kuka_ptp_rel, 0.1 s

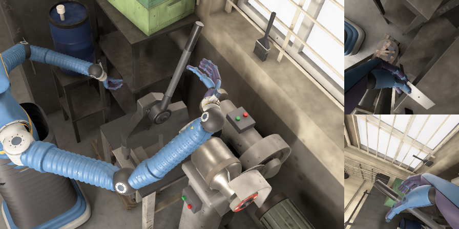R joints 96 54 -32 58 -51 79 -106, 708 -546 1725, -12 96 27, 95 20 -26, 68, tips 15 0 143, 23 83 142, 6 83 142, -10 84 137. L joints 41 50 -60 108 -143 66 45, 756 263 802, 91 -16 -37, 37 -6 93, 0, tips 15 -31 144, 23 -45 143, 7 -46 142, -10 -42 138. Torso joints 421. Camera 23 -1347 2801, 36 48 -80, 85 -52 6

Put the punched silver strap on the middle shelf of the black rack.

R: GRIP(69.0)
L: PTP_REL {A1 0.27, A2 -0.13, A3 0.06, A4 -0.22, A5 0.97, A6 0.61, A7 -0.15}
